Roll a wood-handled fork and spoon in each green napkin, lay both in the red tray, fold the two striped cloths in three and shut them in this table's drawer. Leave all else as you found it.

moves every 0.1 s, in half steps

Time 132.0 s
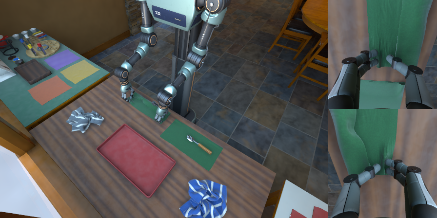C551 R437733461507599493437499422006t500489643i512512645m488513644e477649527 L497733414490599506563501578016t500517645i512483646m488484646e553649467

Ri500493498 L504502505t500488495i500510497m500508497
R502498503t500502500i500497500m500497500 Lt500488495i500510496m500509497
R502498503498500501500t500498501i500500501m500500501 Lt500506502i500497501m500497502
Rt500497502i500502501m500502502 L501498502
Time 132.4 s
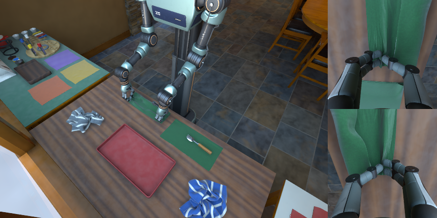C551 R437734462507599492437498422000t500492642i512509644m488509644e477649527 L498734414490599507563501578004t500510643i512489644m488490644e553649468

Rt500496503i500502502
Ri500503502m500503502 Lm500494502
Rt500492503i500506502m500508503 Lm500494502
Rm500509503 Lm500494502
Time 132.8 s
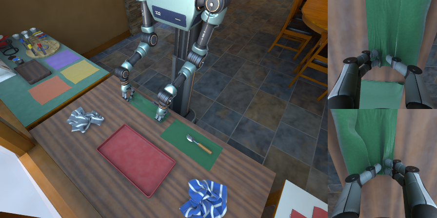C551 R437733462507599492437498422005t500489644i512512646m488510645e477649527 L498733415490599506563501578014t500517645i512484646m488487645e553649468

Rt500492502m500509503 Lt500501501m500494503
Rt500494501i500502500m500508502 Lm500494502
Rt500494501m500507502 Lm500493502
Rm500507502 Lm500493502
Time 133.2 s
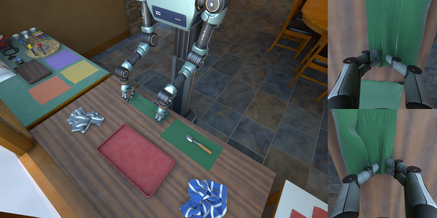C551 R437733462507599492437498422017t500482645i512516646m488515646e477649527 L498733415490599506563501578016t500517646i512484646m488484646e553649468

hold
hold
R501504502502500499500 L501502502
R501504502503500498500t500499500m500504501 L502504503503500500500t500499499m500496501
Rt500505498i500496499m500498499 Lt500496499i500502500m500501500
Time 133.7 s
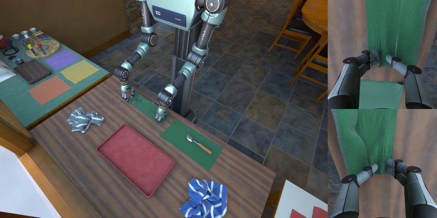C551 R437733462508599493437499422018t500481646i512516646m488516646e477649527 L498733415490599507563501578016t500517645i512484646m488484646e553649468

R502504503t500511496i500492497m500493498 L502504503t500492497i500505499m500505499
R504504505t500517493i500487495m500488496 L504504505t500488495i500509497m500509497
Rt500518492i500487494m500486495 L505504506500500500500t500484493i500512495m500513496
R504500505497500500500i500490496m500489496 L505502506i500510496
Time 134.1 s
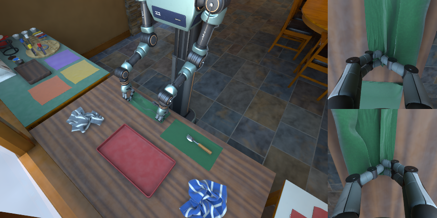C551 R438734462508599493437500422000t500495640i512506643m488507643e477649527 L498734415490599507563501578000t500504641i512493643m488492643e553649468

R504498505t500508497i500493498m500492498 L504498505t500493498i500506498
R502498506498500501500t500507498m500493498 L504498505t500495498m500505499
R502500503t500508497m500492497 L502500503498500501500t500495498i500504499
R502500503m500492497 L502500503t500496498
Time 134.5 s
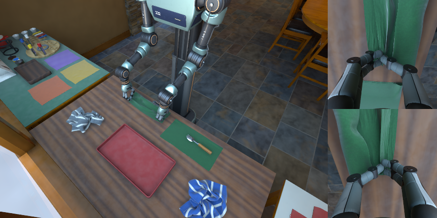C551 R438734462507599492437498422000t500495641i512505644m488507644e478649528 L499734416489599506563502578000t500504641i512493644m488493644e554649469

R502500503498500501500t500508497 Lt500494498i500505499
R502500503t500507497i500493498 L504500505m500506498
R504500505t500510496i500491497m500490497 L504500505498500501500t500491496i500508497m500508497
Rt500512494i500490496m500488496 Lt500488494i500511496m500511496
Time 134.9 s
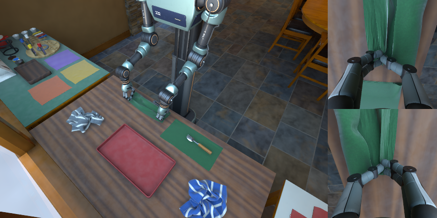C551 R438733463507599491437497422000t500495642i512505644m488507645e478649529 L499734416489599506563503578000t500504642i512494644m488493644e554649470

Ri500489495m500488495 Lt500487493i500511495m500512495
R502502503497500500500t500513493i500489495m500487494 Li500511495
L502500503500500503500i500511495
Lt500487493
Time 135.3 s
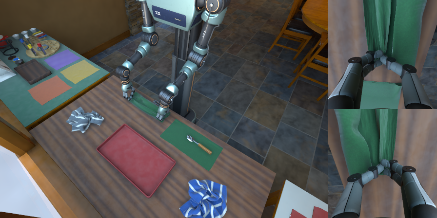C551 R438733463507599490437496422000t500495642i512504644m488507645e479649530 L499733416488599505563503578000t500504642i512494644m488494644e555649470

hold
R502502503
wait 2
R502498503 L501496502
R504492505497500500500 L503492500500500503500
R502488503496500501500 L501488502498500504500
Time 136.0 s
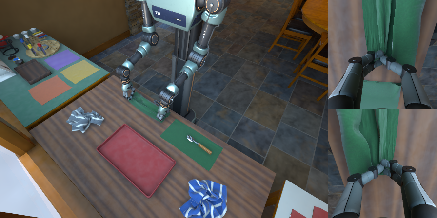C551 R439733463507599490437496422000t500495642i512504644m488506645e479650530 L499733416487599505563504578000t500503642i512496644m488494644e556650471

R501486504496500501500 L504486502498500504500t500486493m500512495
R502488503496500501500 L502488503498500504500i500509496
R501488504 L501488502t500486492
R502488503496500501500 L501488502498500504500t500486492i500510496
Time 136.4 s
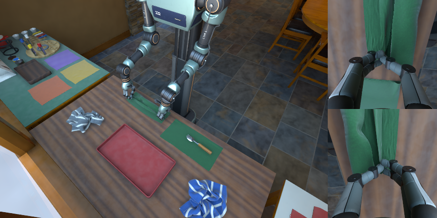C551 R439731464506599487438494422000t500495642i512504644m488506645e481650533 L500731416484599504562507578000t500503643i512497644m488493645e557650473

R501488502 L501488502
R502488503496500501500 L504488502498500504500m500513495
R502486503 L504486502m500513494
R502488506496500501500 L504486502498500504500t500485492
